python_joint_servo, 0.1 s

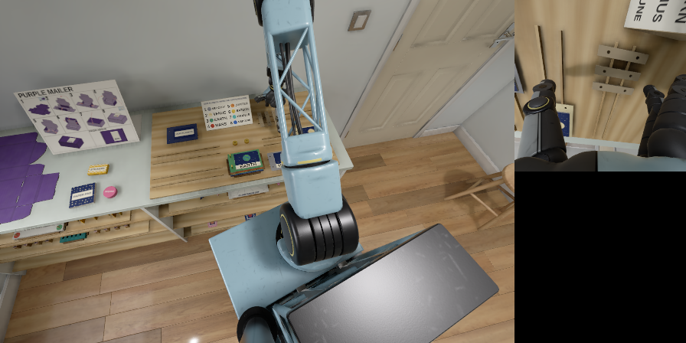R joints 13 51 -12 100 19 31 -30, 687 -257 77, 0 1 -100, 99 -12 0, 152, tips 0 -93 176, 30 123 158, 0 91 178, -30 125 157. Torso joints 645. Camera -1 174 939, 44 -21 -87, -44 -90 0
arm.servo_j([0.231, 0.887, -0.214, 1.745, 0.333, 0.547, -0.531])
arm.gripper.move(0.152)
arm.move_thumb(0.000, -0.093, 0.176)
arm.move_index(0.030, 0.123, 0.158)
arm.move_middle(0.000, 0.091, 0.178)
arm.move_ring(-0.030, 0.125, 0.157)
torso.move(0.645)

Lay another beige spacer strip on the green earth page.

arm.servo_j([0.232, 0.957, -0.247, 1.637, 0.361, 0.587, -0.445])
arm.move_thumb(0.000, -0.093, 0.175)
arm.move_index(0.030, 0.125, 0.157)
arm.move_middle(0.000, 0.092, 0.178)
arm.move_ring(-0.030, 0.124, 0.157)
